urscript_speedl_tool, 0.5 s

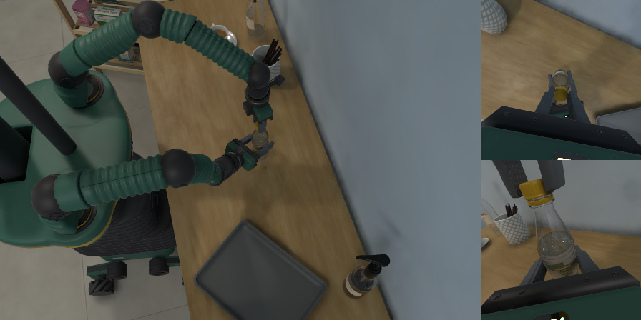R 0 1334 718, 61 41 68, 74 0 -67, 57. L -11 1203 706, 0 100 0, 39 0 -92, 31. Camera 2172, -5 90 43, 100 6 0

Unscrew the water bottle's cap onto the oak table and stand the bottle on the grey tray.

speedl(in_tool([0.000, 0.000, 0.000, 0.00, 0.00, 0.00]), a=5) # right
rq_move(133) # right
speedl(in_tool([0.000, 0.000, -0.001, 0.01, 0.01, -1.46]), a=5) # left
rq_move(252) # left
